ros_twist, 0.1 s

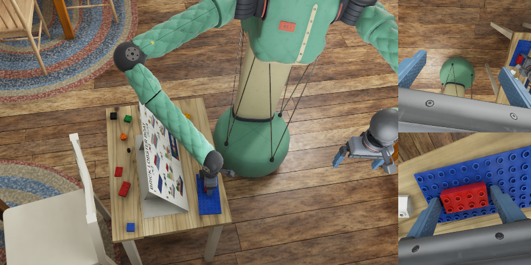R 692 -339 28, 0 0 -100, 99 10 0, 75. L 836 77 525, 0 0 -100, 0 -100 0, 110. Base. Camera 1368 -428 1467, -55 2 -84, -3 100 5

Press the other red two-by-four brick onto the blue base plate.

right_twist: {linear: {x: 0.002, y: -0.010, z: 0.152}, angular: {x: 0.00, y: -0.01, z: 0.13}}
right_gripper: {position: 0.075}
left_twist: {linear: {x: 0.000, y: 0.000, z: 0.000}, angular: {x: 0.00, y: 0.00, z: 0.00}}
left_gripper: {position: 0.110}
cmd_vel: {linear: {x: 0.000, y: 0.000}, angular: {z: 0.00}}
